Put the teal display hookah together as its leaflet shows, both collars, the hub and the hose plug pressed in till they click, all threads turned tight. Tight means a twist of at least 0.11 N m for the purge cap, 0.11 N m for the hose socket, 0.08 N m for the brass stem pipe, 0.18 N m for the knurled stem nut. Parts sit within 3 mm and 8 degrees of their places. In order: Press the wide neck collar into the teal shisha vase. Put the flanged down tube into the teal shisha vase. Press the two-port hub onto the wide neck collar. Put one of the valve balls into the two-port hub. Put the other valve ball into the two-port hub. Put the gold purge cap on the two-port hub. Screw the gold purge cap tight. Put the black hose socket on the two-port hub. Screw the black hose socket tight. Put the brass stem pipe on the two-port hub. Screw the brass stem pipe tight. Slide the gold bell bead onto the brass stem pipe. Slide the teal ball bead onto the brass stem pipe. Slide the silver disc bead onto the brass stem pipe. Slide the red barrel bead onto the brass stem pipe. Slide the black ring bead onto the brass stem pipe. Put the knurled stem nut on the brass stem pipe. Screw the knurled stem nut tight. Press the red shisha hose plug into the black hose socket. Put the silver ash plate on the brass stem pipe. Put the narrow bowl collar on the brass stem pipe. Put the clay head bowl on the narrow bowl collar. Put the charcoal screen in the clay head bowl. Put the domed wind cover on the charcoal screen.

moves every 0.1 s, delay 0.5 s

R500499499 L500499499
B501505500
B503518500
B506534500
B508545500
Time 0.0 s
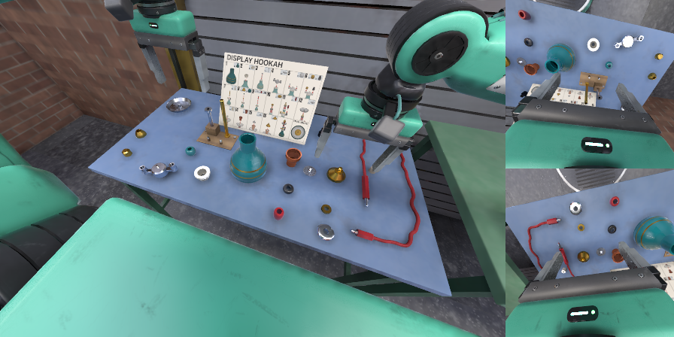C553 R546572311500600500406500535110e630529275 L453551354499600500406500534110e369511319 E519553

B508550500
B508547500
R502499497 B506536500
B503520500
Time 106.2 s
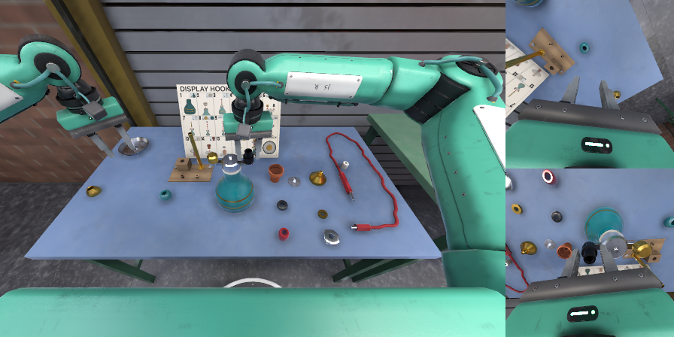C548 R492584339500600500404500472040e584535330 L404579341500600500423500437040e340547279 E500548

R500499499500552500500
R500499499500553500500
R500499499500553500500e499488497
R500499499499553500500
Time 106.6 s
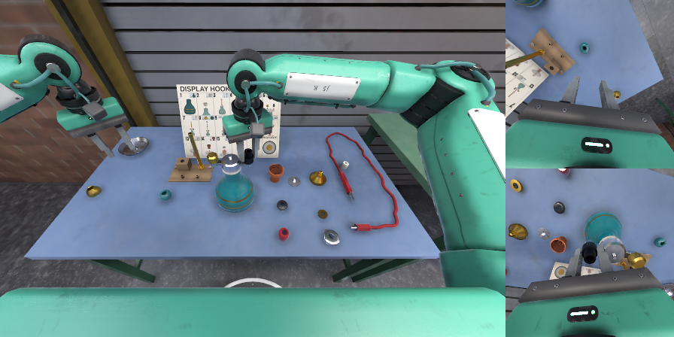C548 R493584339500600500403500474029e584534329 L404579341500600500423500437040e340547279 E500548

R500499499499553500500
R500500499499553500500e498487496
R500500499500553500500
R500499499500553500500
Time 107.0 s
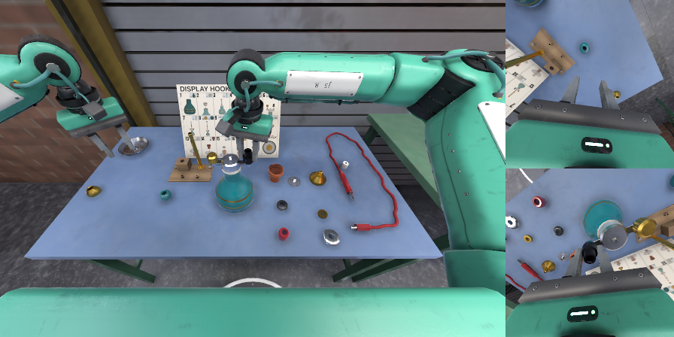C548 R493584340500600500413500549029e584529328 L404579341500600500423500437040e340547279 E500548

R500499499500553500500
R500499499500550500500
R500499499499539500500
R500499499500526500500
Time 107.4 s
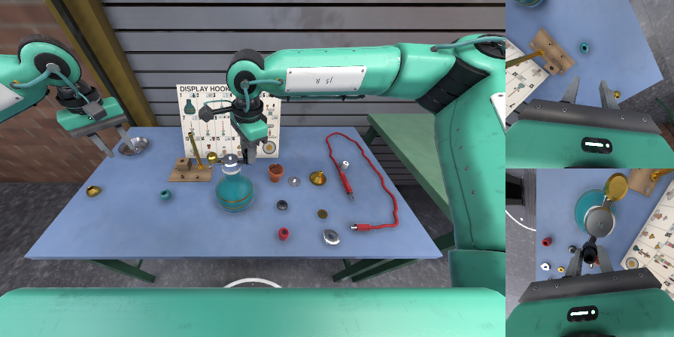C548 R493584340500600500472500596029e584523326 L404579341500600500423500437040e340547279 E500548

R499499499500519500500e497493498
R500499499500517501500
R500499499500517501500
R500499499500520500500
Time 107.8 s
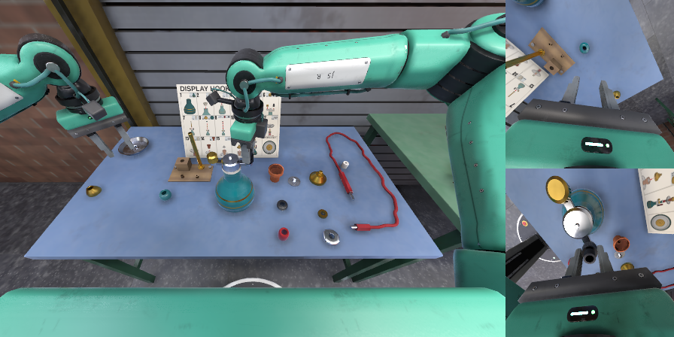C548 R493584339500600500544500590029e583519325 L404579341500600500423500437040e340547279 E500548

R499499499500532500500
R500500500500545501500
R500500500500551501500e495484493
R500500500500552500500
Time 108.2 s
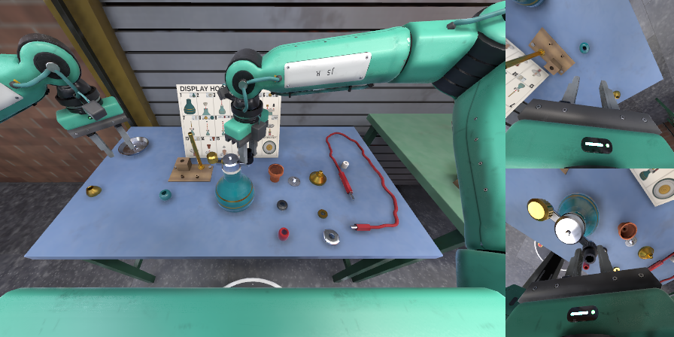C548 R493584339500600500568500573029e583516324 L404579341500600500423500437040e340547279 E500548

R500500499500553500500
R500500499500554500500
R500500499500553500500
R500500500500553500500
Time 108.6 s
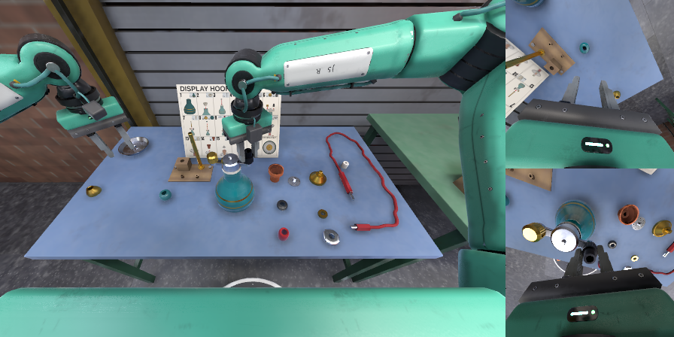C548 R493584339500600500596500529029e582511322 L404579341500600500423500437040e340547279 E500548

R500500500500553500500
R500500499500553500500e488480489
R500500499500552500500
R500500499500551500500
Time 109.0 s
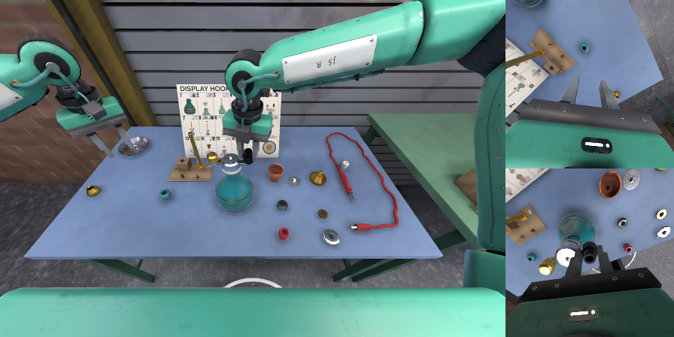C548 R493584339500600500588500453029e579503318 L404579341500600500423500437040e340547279 E500548

R500500499500542500500e480476483
R499500499500532500500e467463471
R500500499500518500500e471471476
hold
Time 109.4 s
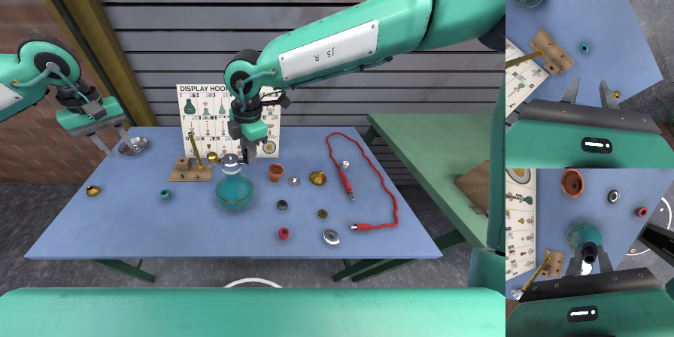C548 R493584339500600500529500404029e575495313 L404579341500600500423500437040e340547279 E500548

hold
hold
R501499499500500500500
hold
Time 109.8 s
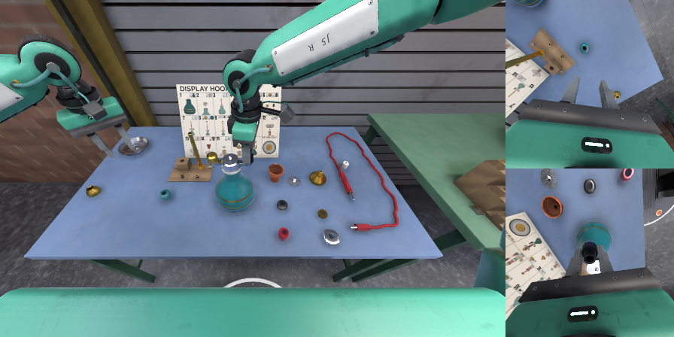C548 R492584339500600500474500403029e564483304 L404579341500600500423500437040e340547279 E500548

hold
hold
R501499499500498500511
R500500499501489500500
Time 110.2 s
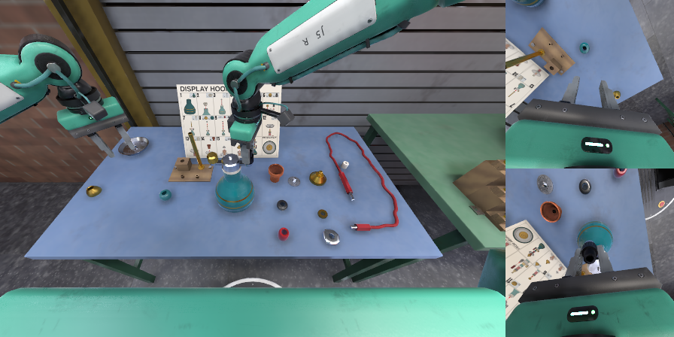C548 R493584339500600500471500404028e564482303 L404579341500600500423500437040e340547279 E500548

R500500499501477500500
R501500499500463500500
R501499499500453501500
R501499500500448501500
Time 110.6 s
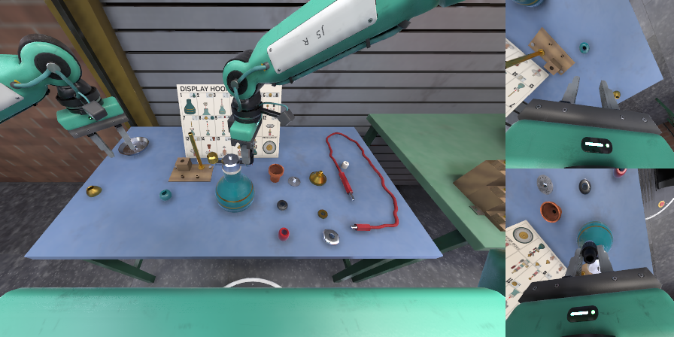C548 R493584339500600500472500404039e564482303 L404579341500600500423500437040e340547279 E500548

R501500499500447500500
R501500499501447500500
R501499499501448500500
R501499499500447500500e509520513
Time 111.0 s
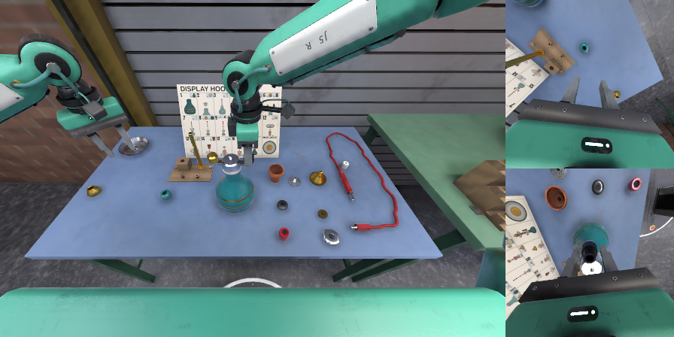C548 R493585339500600500522500402040e570488308 L404579341500600500423500437040e340547279 E500548

R501499499500448500500
R501499499500447501500
R501500498500447501500
R501500499501447500500e505518509
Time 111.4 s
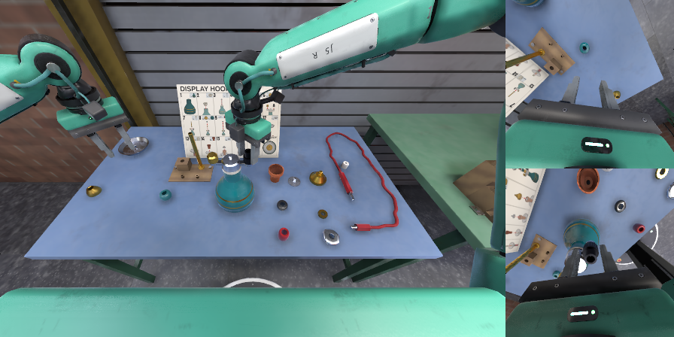C548 R493585340500600500584500446040e576497314 L404579341500600500423500437040e340547279 E500548

R501499499501448500500
R500499498500447500500
R501500499500447500500e504518509
R501500499500447500500
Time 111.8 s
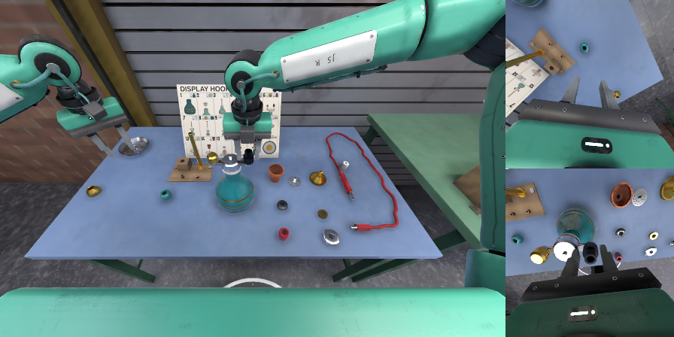C548 R493585339500600500598500521040e580506319 L404579341500600500423500437040e340547279 E500548

R501499499500447501500
R501499499500447501500e503516506
R502499499500448500500
R501499499500447500500
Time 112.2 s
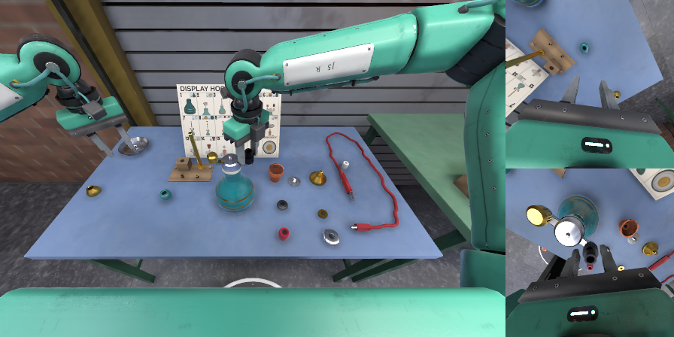C548 R492585339500600500555500583040e582513322 L404579341500600500423500437040e340547279 E500548

R501499499501447500500e502514505
R501500499501447501500
R501499499500447501500
R501500499500447500500e499514505
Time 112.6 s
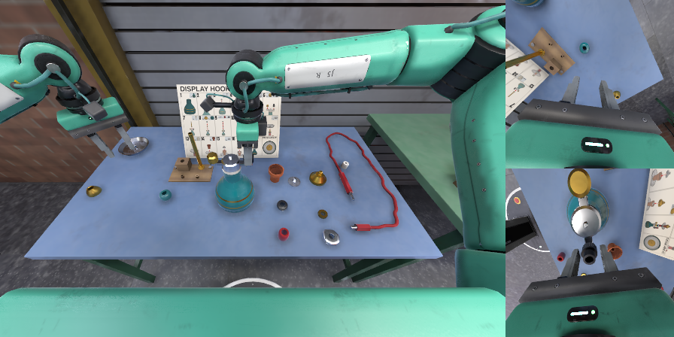C548 R493585339500600500480500598040e583519325 L404579341500600500423500437040e340547279 E500548

R501499499500447500500
R500499499500447500500
R501500499501449500500e499511503
R501500499501458500500
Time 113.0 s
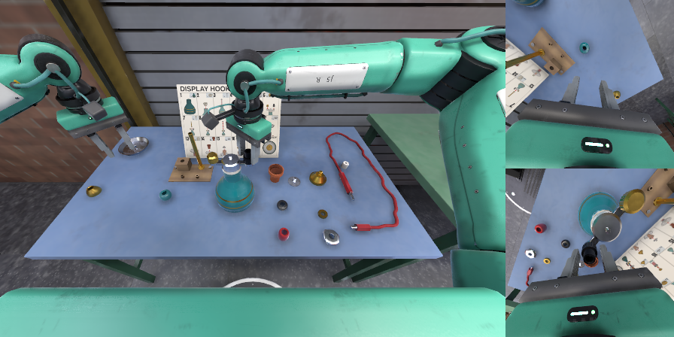C548 R493585339500600500417500556040e585526327 L404579341500600500423500437040e340547279 E500548

R501499499500471500460
R501499499500495500500
R501499499500519500500
R501499499500537500500
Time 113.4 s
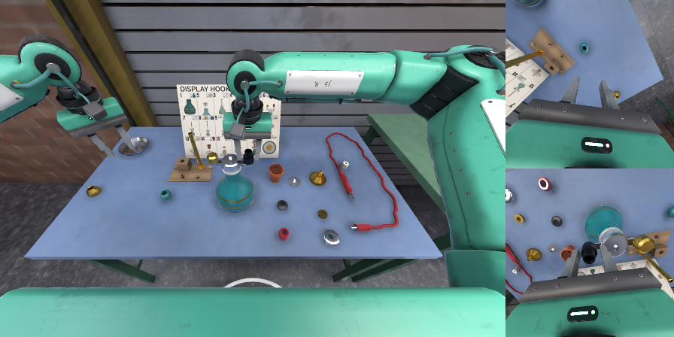C548 R492585339500600500402500482039e584531328 L404579341500600500423500437040e340547279 E500548

R501499499500548500500e499488497
R500500499500552500500
R500500499500553500500
R500500499500553500500
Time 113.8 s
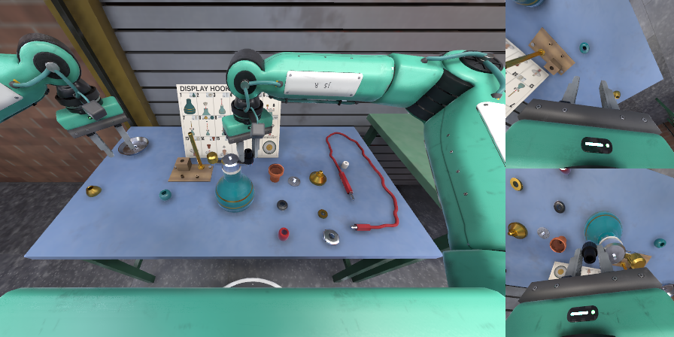C548 R493584339500600500404500471029e584531329 L404579341500600500423500437040e340547279 E500548

R500500499499553500500e498487496
R500500499499553500500
R500500499500553500500
R500500499500553500500
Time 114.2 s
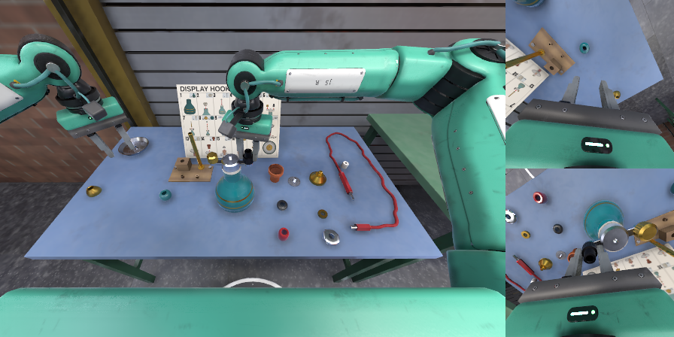C548 R493585340500600500410500543029e584526327 L404579341500600500423500437040e340547279 E500548

R499500499500553500500e496485495
R499500499500553500500
R499500499500551500500
R500500499500539500500
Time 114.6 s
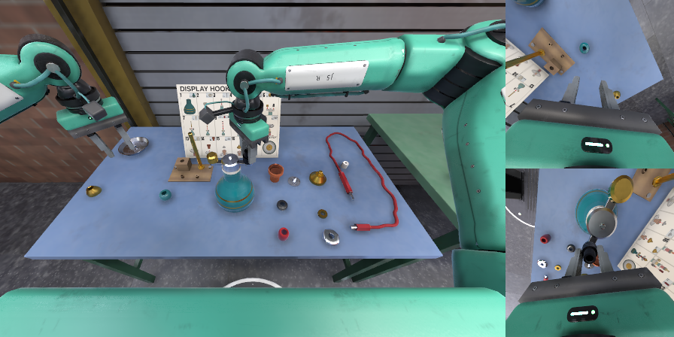C548 R493585340500600500465500594029e584521326 L404579341500600500423500437040e340547279 E500548

R500500500500526500500
R499500500500519501500
R499500500500517501500
R500500499500517501500e497494498
